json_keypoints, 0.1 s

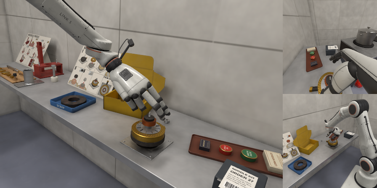R 625 -382 971, 51 -25 -82, -45 -89 0, 136, tips 22 -15 175, 34 149 177, 9 149 178, -14 57 94, -30 55 85. Camera -5 -717 1285, 80 49 -36, 54 -84 7
{"arm": {"points": [564.5, -351.0, 1069.7, 660.6, -311.9, 971.1, 589.9, -451.3, 970.7], "thumb": [21.8, -15.4, 175.3], "index": [33.8, 148.8, 177.0], "middle": [9.1, 148.6, 177.8], "ring": [-14.0, 56.6, 94.4], "little": [-30.0, 55.0, 84.9]}}

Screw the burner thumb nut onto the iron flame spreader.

{"arm": {"points": [574.2, -355.5, 1077.2, 659.6, -311.4, 973.7, 605.3, -450.1, 977.1], "thumb": [21.8, -8.4, 176.3], "index": [33.8, 137.8, 178.0], "middle": [9.2, 139.6, 177.8], "ring": [-14.0, 56.7, 94.3], "little": [-29.6, 55.0, 85.1]}}
